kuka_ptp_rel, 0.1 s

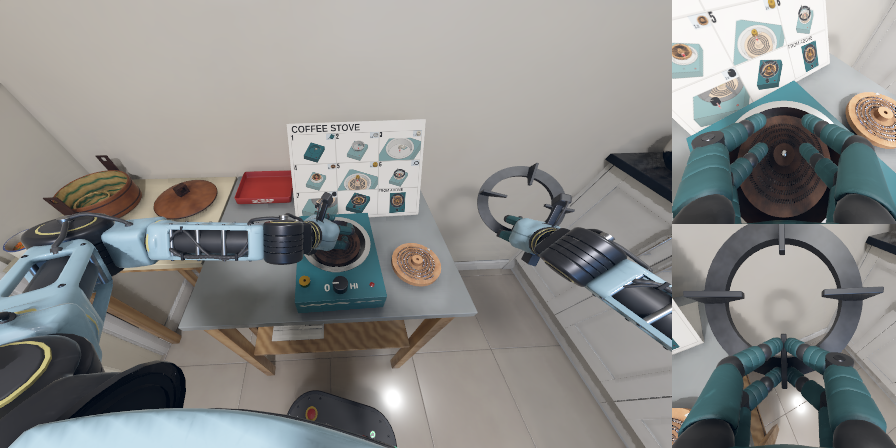R joints 41 69 -50 120 25 -63 155, 579 -320 149, 81 -14 -58, -17 -99 0, 0, tips 19 -7 131, 19 7 130, -19 8 130, -19 -7 130. L joints 64 57 -84 132 22 -63 159, 499 107 120, 75 -25 -62, -32 -95 0, 36, tips 18 26 131, 19 -26 131, -19 -26 131, -19 26 131. Torso joints 712. Base. Head 14 48. Camera 130 18 560, 65 16 -74, 24 -97 0

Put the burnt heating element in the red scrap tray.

R: GRIP(0.3)
L: PTP_REL {A1 -1.78, A2 -0.23, A3 0.72, A4 -0.49, A5 -1.16, A6 0.32, A7 -0.23}
L: GRIP(36.0)
